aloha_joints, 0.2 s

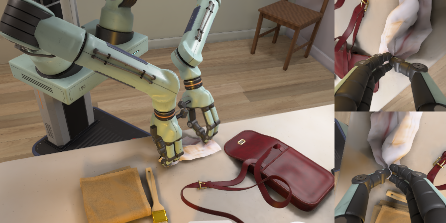R joints 30 48 39 103 -82 63 50, 610 -242 24, 6 2 -100, 93 -36 5, 0, tips 0 -11 177, 15 7 179, -15 6 179. L joints 5 68 46 98 -120 63 71, 673 -88 31, 45 -17 -88, -88 7 -47, 0, tips 0 9 177, 15 -5 178, -15 -4 179. Torso joints 430. Camera 959 -828 790, -40 65 -64, 84 54 4
[0.080, 1.193, 0.794, 1.709, -2.102, 1.091, 1.236, 0.00, 0.000, 0.009, 0.177, 0.015, -0.005, 0.178, -0.015, -0.004, 0.179, 0.521, 0.846, 0.685, 1.793, -1.428, 1.100, 0.866, 0.00, 0.000, -0.011, 0.177, 0.015, 0.007, 0.179, -0.015, 0.006, 0.179, 0.430]

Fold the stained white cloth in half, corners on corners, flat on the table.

[0.080, 1.193, 0.794, 1.708, -2.102, 1.091, 1.236, 0.00, 0.000, -0.014, 0.165, 0.015, 0.012, 0.169, -0.015, 0.014, 0.169, 0.522, 0.848, 0.683, 1.793, -1.430, 1.097, 0.869, 0.00, 0.000, 0.012, 0.165, 0.015, -0.012, 0.170, -0.015, -0.014, 0.169, 0.430]
